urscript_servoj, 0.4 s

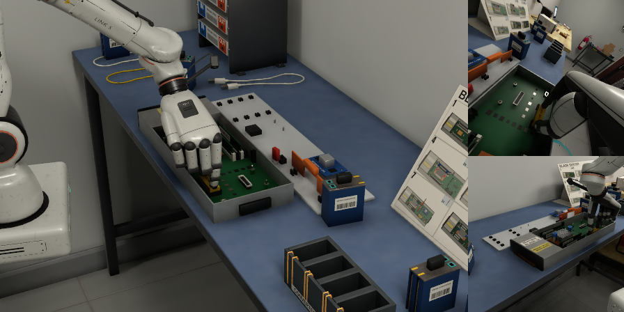R joints -12 -1 132 -67 65 105, 497 -49 928, 10 0 -99, 21 -98 3, 24, tips 21 29 178, 22 85 180, 9 64 89, -14 60 80, -31 59 73. Torso joints 472. Base. Camera 286 -1494 1805, 16 86 -49, 98 -19 -2
servoj([-0.2121, -0.0255, 2.2985, -1.1650, 1.1365, 1.8329])
rq_move(209)
set_thumb([0.021, 0.029, 0.178])
set_index([0.022, 0.085, 0.180])
set_middle([0.009, 0.064, 0.089])
set_ring([-0.014, 0.060, 0.080])
set_little([-0.031, 0.059, 0.073])
set_torso([0.472])
set_base([0.000, 0.000, 0.0000])

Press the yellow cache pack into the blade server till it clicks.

servoj([-0.2110, -0.0278, 2.2961, -1.1633, 1.1396, 1.8261])
rq_move(204)
set_thumb([0.022, 0.033, 0.176])
set_index([0.021, 0.102, 0.177])
set_middle([0.008, 0.062, 0.100])
set_ring([-0.014, 0.058, 0.089])
set_little([-0.030, 0.056, 0.080])
